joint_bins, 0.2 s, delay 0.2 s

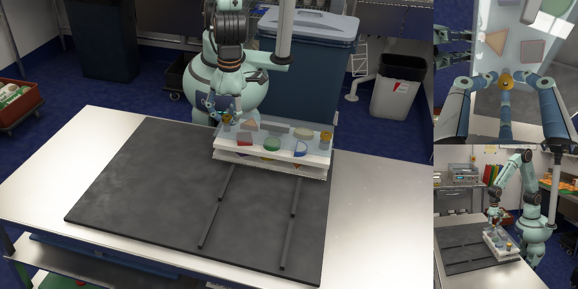R joints -19 15 119 -3 42 35, 386 131 118, -1 -1 -100, 97 -24 0, 32, tips 0 -24 146, 21 12 147, -21 11 146. Torso joints 314. Base. Camera 1255 361 711, -76 -23 -61, -29 96 0

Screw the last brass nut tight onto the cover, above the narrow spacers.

128 127 129 129 127 40 56 128 128 128 128 128 128 128 128 128 128 128 128 128
